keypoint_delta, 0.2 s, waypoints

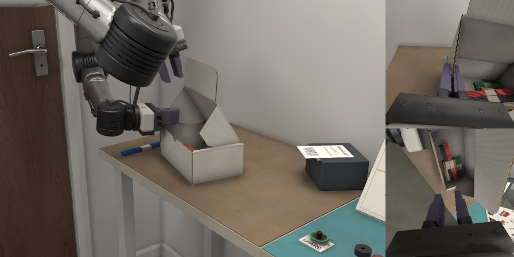R -50 225 1049, 26 96 11, 88 -28 39, 22. L -51 370 1186, 92 8 38, 38 1 -92, 2. Base. Camera 480, 0 32 95, 100 0 0

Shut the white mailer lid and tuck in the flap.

R550462533429506467504509501 L500500500499499504502500496 B500500500
